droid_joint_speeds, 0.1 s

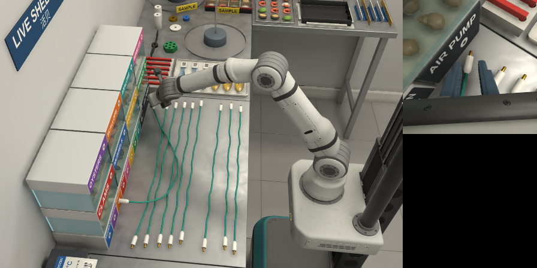R joints 15 35 88 -46 31 70, 725 -259 55, 42 -49 -76, -76 -65 0, 24. Torso joints 377. Base. Camera 423 950 1181, 6 -68 -73, -99 -10 1

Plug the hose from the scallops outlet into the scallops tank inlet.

[0.02, 0.12, 0.01, -0.15, -0.10, 0.17, 0.78, 0.000, 0.000, 0.000, 0.00]
